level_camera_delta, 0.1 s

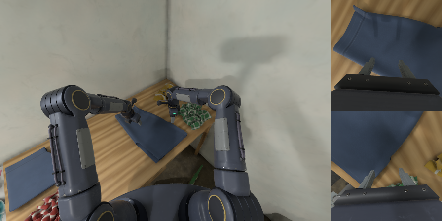R 45 716 557, -3 100 0, -12 0 99, 69. L -203 717 517, 8 97 24, 92 2 -39, 69. Base. Head -6 49. Camera 1597, 0 76 65, 100 -1 0

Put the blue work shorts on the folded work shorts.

R481507506500483499504 L503507478493513504504 B500500500
